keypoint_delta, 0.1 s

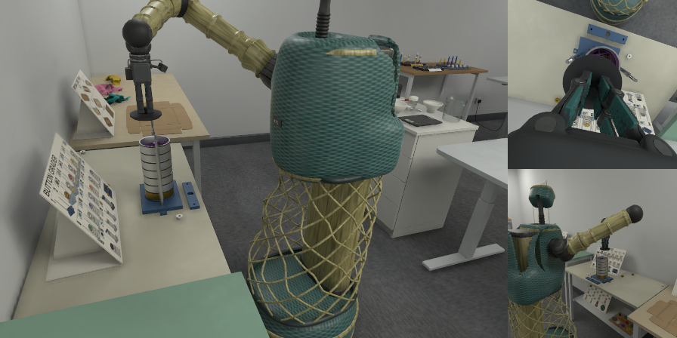R -352 349 1135, 0 100 0, 30 0 -95, 16. Base. Camera 698, 2 45 89, 100 -4 0

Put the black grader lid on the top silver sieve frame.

R520518487508501483500500514 B500500500
